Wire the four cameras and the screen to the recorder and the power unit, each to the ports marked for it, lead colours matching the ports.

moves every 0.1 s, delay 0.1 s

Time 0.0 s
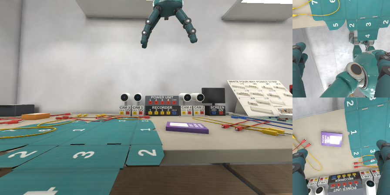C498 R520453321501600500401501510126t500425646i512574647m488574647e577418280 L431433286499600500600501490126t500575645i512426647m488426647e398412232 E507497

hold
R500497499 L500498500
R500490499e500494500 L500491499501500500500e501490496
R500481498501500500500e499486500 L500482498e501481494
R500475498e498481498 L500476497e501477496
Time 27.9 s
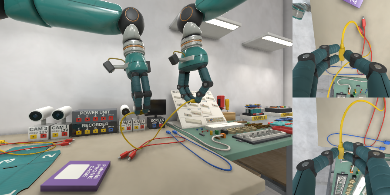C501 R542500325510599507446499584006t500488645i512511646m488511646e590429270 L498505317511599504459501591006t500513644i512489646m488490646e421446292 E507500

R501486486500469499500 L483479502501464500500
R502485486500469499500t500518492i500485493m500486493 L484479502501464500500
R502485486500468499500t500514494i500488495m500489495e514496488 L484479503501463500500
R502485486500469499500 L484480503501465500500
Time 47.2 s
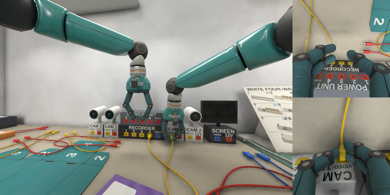C501 R533546360502597522401499510005t500490644i512512646m488513646e573469288 L496515340501600508401500510021t500520645i512482646m488482646e432451296 E507500

R501494496t500498500i500501500m500501500 L504500496500498499500m500497500
R500488493t500497500i500502500m500502500 L505499495500497499500
R501479488499498500500t500497499i500504499m500503499e510481496 L505499495500497500500
R503472484498496500500t500496500e514476494 L505499495500497500500
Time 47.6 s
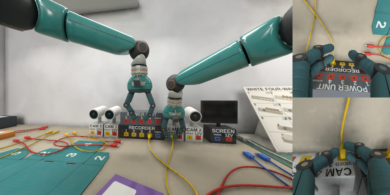C501 R533541357502597522400500509011t500487644i512514646m488516646e577464287 L498515338501600508400501506027t500522646i512478646m488479647e433451296 E507500

R506467480497495501500t500495501i500504500m500502500e521476491 L505500496500497499500
R509464476495492501500t500496501e524477489 L505500496500497499500
R513463475493489501500t500497501m500501501e523479488 L505499496500496499500
R516466476492488501500t500498501e521483488 L505499495
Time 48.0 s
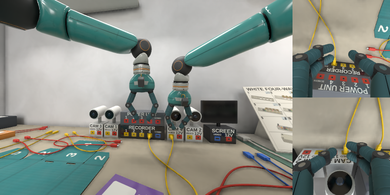C501 R537525347498599516400499497018t500482645i512518646m488518646e587453282 L501515336502600508400502500027t500522646i512478646m488479647e434450296 E507500

R514474481493489501500e516488490 L504500496500498500500
R510482487495491501500t500499500 L503500498500498500500
R505492494
R502498498499499500500 L500500500
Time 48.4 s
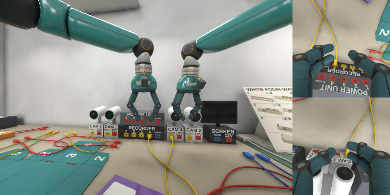C501 R542517341495600508401497485020t500481645i512518646m488519647e592450279 L502515335502600508400503498027t500522646i512478646m488479647e434450296 E507500

hold
hold
B500499499
B502495491
B507488476
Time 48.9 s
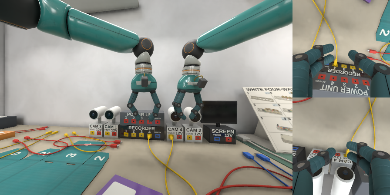C501 R542517341496600508401497485020t500481645i512518646m488519647e593450279 L502515335503600508400503498027t500522646i512478646m488479647e435450296 E507500

B511480461
B514474449
B515470443
B515470443
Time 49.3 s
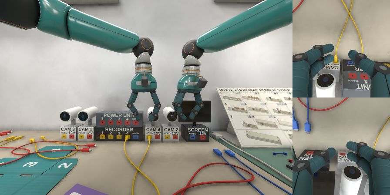C501 R542517341496600508401497485020t500481645i512518646m488519647e592450279 L502515335502600508400503498027t500522646i512478646m488479647e434450296 E507500

B513473447
B510479458
L498500499 B507486472
B503494489
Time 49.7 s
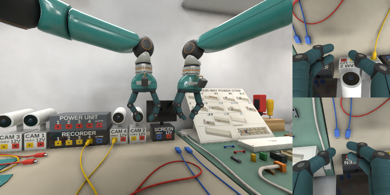C501 R542517341495600508401496485020t500481645i512518646m488519647e592450279 L502515335502600508400502498027t500522646i512478646m488479647e434450296 E507500

hold
hold
hold
hold
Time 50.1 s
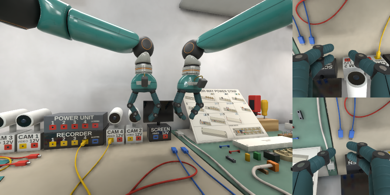C501 R542517341496600508401497485020t500481645i512518646m488519647e593450279 L502515335503600508400503498027t500522646i512478646m488479647e435450296 E507500

hold
hold
hold
R499514501t500497501i500504501m500503500
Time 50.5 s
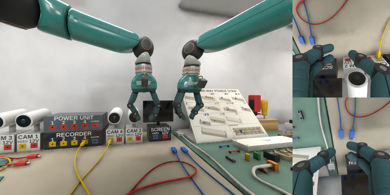C501 R542517341496600508401497485020t500481645i512518646m488519647e592450279 L502515335502600508400503498027t500522646i512478646m488479647e434450296 E507500

R498529502
R497542502t500497500i500503500
R497548502500501500500e495522508
R497546501e494520507
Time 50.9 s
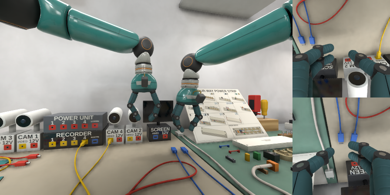C501 R541534341496600507401497485026t500478646i512521647m488521647e591458282 L502515335502600508400503498027t500522646i512478646m488479647e434450296 E507500

R499538501
R500527501500500500500
R500519500
R499512500
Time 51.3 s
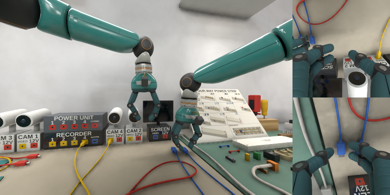C501 R540546342496600507401497486026t500478645i512521646m488521647e590464283 L502515335502600508400503498027t500522646i512478646m488479647e434450296 E507500

R500507500
hold
hold
R501500500t500504500i500496500m500495500
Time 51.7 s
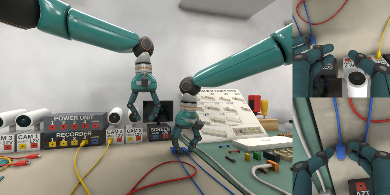C501 R540549342496600507401497486026t500478645i512521646m488521647e589466284 L502515335502600508400503498027t500522646i512478646m488479647e434450296 E507500

R501499500
Rt500504500i500496500m500495500
Rt500504500i500496500m500494500
R500500501t500504500i500496500m500495500
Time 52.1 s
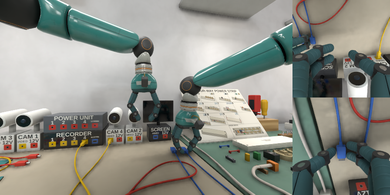C501 R541548342496600507401497486017t500482645i512517646m488516647e590466284 L502515335502600508400503498027t500522646i512478646m488479647e434450296 E507500

R500501501t500504500i500496500m500494499
R500502500t500499500i500495500m500500499
R500501500t500507497i500495498m500493497 L501500500
R500497500t500515493i500490495m500487495 L508501502
R501491500t500519491i500488494m500485494 L517500504
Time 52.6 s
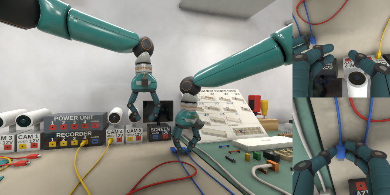C501 R541549342496600507401497486014t500483645i512514647m488514647e589466284 L502515335502600508400503498027t500522646i512478646m488479647e435450296 E507500

R504481498t500515494i500491496m500489496 L524500504500501500500
R509475495 L529500505
R521471490500499500500m500489496e520479488 L532500506
R533471485e530479481 L532501506
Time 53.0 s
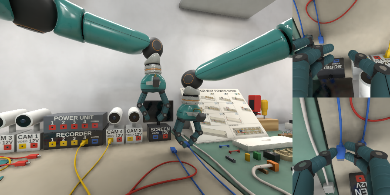C501 R544540340496600507401497486012t500484645i512514646m488513646e595460280 L513515338502600508400503499027t500522646i512478646m488479647e449453298 E507500

R541475482t500515494i500489496m500488495e535482476 L532500506500501500500
R543481481t500514495i500490497m500488496e534486474 L531499506
R536488483 L525501504
R527493488t500514494i500490496 L518501503
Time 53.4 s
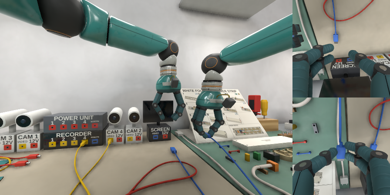C501 R561530333496600508401497485012t500484645i512514646m488514647e610454270 L527515340502600507400502500027t500522646i512478646m488479647e463456296 E507500

R514497494 L509501502
R504498498
hold
hold
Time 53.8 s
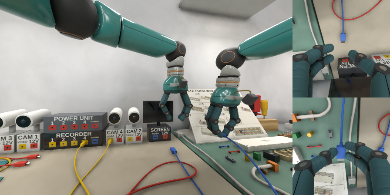C501 R567529330496600507401497485012t500485645i512514646m488514647e613453267 L531516341502600508400502500027t500522646i512478646m488479647e467456296 E507500

L500514502
L500529503500499500500
R500501501 L499543504500498500500e500520504
L499548504500497500500e501522502
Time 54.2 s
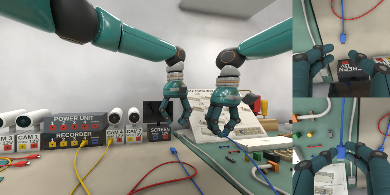C501 R567529330496600507401497485012t500485645i512514646m488514647e613454268 L531522342502600508400502499027t500522646i512478646m488479647e467460296 E507500

L499546502500498500500
L500536502
L499529500
L500519500
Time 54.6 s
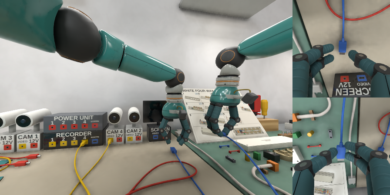C501 R567528331496600507401497485012t500485645i512514646m488514647e613453268 L530542343502600508400502497027t500522646i512478646m488479647e468472297 E507500

L500511500
L500506500
L500503500500499500500
hold
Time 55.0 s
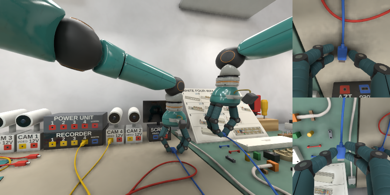C501 R567528331496600507401497485012t500485645i512514646m488514647e613453268 L530547343502600508400502496027t500522645i512478646m488479647e469473297 E507500

hold
L500501499t500496500i500504500m500505500
L499501498500501499500
Lt500496500m500505500
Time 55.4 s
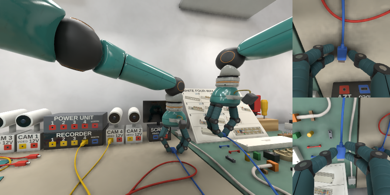C501 R567529331496600507401497485012t500485645i512514646m488514647e613453268 L530546343502600508400503496022t500520645i512481646m488481647e468473297 E507500

R500499499 Lt500496500i500504500m500505500
R498498497501501500500 L501500499500500500500t500496500i500504500m500505500
R497496494501503500500 Lt500496500i500504500m500505500
R495494490501504499500 L500496500t500501500i500504500m500501500
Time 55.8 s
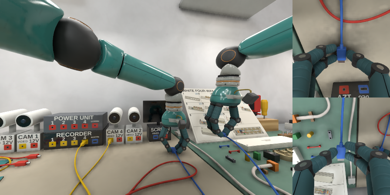C501 R566528330496600508401497486012t500485645i512514646m488514647e613453267 L530546343502600508400503497016t500517645i512484646m488485647e467473298 E507500

R493492488501504499500 L499490500t500493497i500504498m500506497
R492492488501504500500 L496482498t500485493i500510496m500512495
R492492488501504500500 L491476494500501500500t500478490i500514494m500516493e485479503
R493492487500505500500e500491496 L480472489501502500500
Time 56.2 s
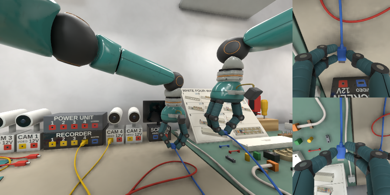C501 R563524324498599510400498493012t500485645i512514646m488514647e614450265 L528539341503600508400503497013t500516645i512485646m488487646e464467298 E507500

R493492487500505500500e500489495 L469470483502503501500i500514494
R492492488501504499500e499492497 L463472479501503501500
R492493487501504499500 L461476478501504501500
R493492487501505500500 L460478478501504501500
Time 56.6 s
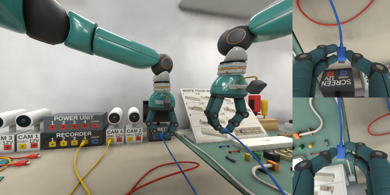C501 R560521319499599511400499499012t500485645i512514646m488514647e615447263 L515529334502599511400502501012t500515645i512485646m488487646e449458299 E507500

R493493488501505500500 L460481477501504501500
R492493488501504499500 L460481476501504501500
R493493488500504499500 L460482477501504501500
R494493490500504500500 L466486480501503501500e466486486
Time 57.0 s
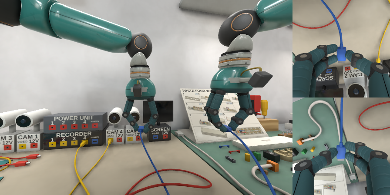C501 R557517313501599513400500507012t500485645i512514646m488514647e615444261 L495519322502599513400501508012t500515645i512485646m488487646e424448293 E507500

R495495493 L476491486501502501500
R498498496500501500500 L488495493
R500499499 L496498498
L500500500499500500500
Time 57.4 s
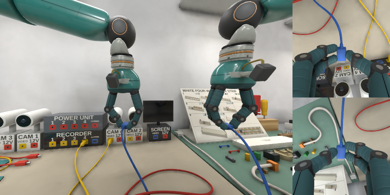C501 R555516311501599513400500510012t500485645i512514646m488514647e615443261 L489516317502599515401500510012t500515645i512485646m488487646e417445290 E507500

hold
B500500501
B500500510
B499500526
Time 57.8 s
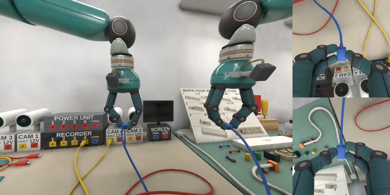C501 R555516311501599513400500510012t500485645i512514646m488514647e615443260 L489516318502599514401500510012t500515645i512485646m488487646e417445290 E507500

B499500544
B499499555
L499500500 B498499560
R500500500501500500500 B498500558
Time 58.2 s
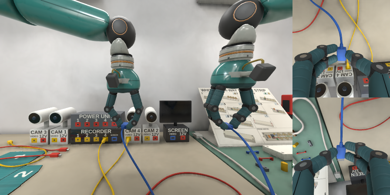C501 R555516311501599513400500510012t500485645i512514646m488514647e616443258 L489516318502599514401500510012t500515645i512485646m488487646e419445292 E507500

B499500550
R500500500 B499500535
B499500517
hold
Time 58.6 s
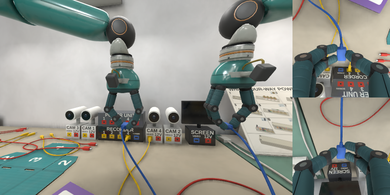C501 R555516311501599514400500510012t500485645i512514646m488514647e615443261 L489516318502599514401500510012t500515645i512485646m488487646e417445290 E507500

hold
hold
hold
hold
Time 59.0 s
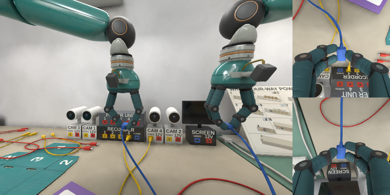C501 R556516311501599514400500510012t500485645i512514646m488514647e615443261 L489516318502599514401500510012t500515645i512485646m488487646e417445290 E507500

hold
R501506510500499500500 L501505510
R502513521500498501500 L502511522499501499500
R503520531499498502500 L503518532499502498500
R503524537499497502500 L505521537499502498500
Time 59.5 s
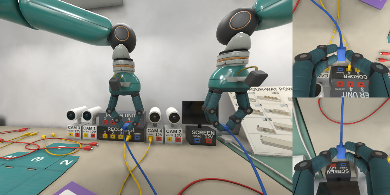C501 R556520317500599514400499508012t500485645i512514646m488514647e613447265 L489520324503599513401501511012t500515645i512485646m488487646e419449292 E507500

R504527537500497501500 L505523538499502499500
R504528536500497501500t500515493i500488495m500486494e486518518 L504525536500502499500e516518509
R503529534500497501500t500517492i500486494m500484493e484519518 L503527534500501498500e516519508
R503530532501498501500t500519491i500485494m500483493e485522517 L503529532500501498500
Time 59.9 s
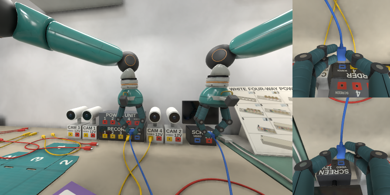C501 R557530331498599512400497504012t500485645i512514646m488514647e608453271 L491529339505599512401503514012t500515645i512485646m488487646e424456296 E507500

R503529525501499501500e487521514 L503528525500501499500
R502524518 L502522517
R501515511 L501514511
R500512505500500500500t500514494i500489496m500488495 L501513506
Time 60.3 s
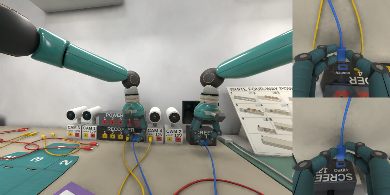C501 R558544343496599512400496502012t500485645i512514646m488513647e601464278 L492541351507599511401505515012t500515645i512485646m488487646e431467299 E507500

R500506503t500513494i500490496
L500501501
hold
hold
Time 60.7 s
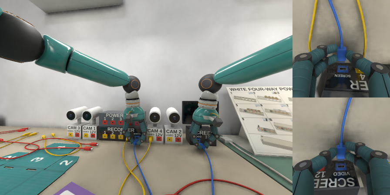C501 R558546344496599512400496502012t500484645i512514646m488513647e601465278 L492543352507599512401505515012t500515645i512485646m488487646e432468299 E507500

hold
R501499502 L500500502
R501499504500499500500 L500500504
R500499505500499501500 L500500505
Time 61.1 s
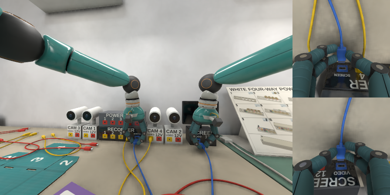C501 R558546345496599512400496502012t500484645i512514646m488513647e601465278 L492543353507599512401505515012t500515645i512485646m488487646e432468299 E507500

R500499505 L500500506
R500499505500499501500 L500499506500501499500t500481491i500515493
R500499505 L500500505
R500500505 L500500506500500500500
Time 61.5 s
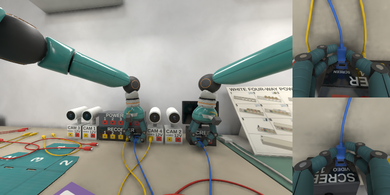C501 R558545347494599512400494500012t500484645i512514646m488513647e599466279 L492543355507599511401506516012t500515645i512486646m488487646e434469300 E507500

R501500505 L501500506
R501500506 L501500506
R501500507t500516493i500488495m500487494 L501500506500500500500
R501500508t500518492i500486494m500485494 L501501508
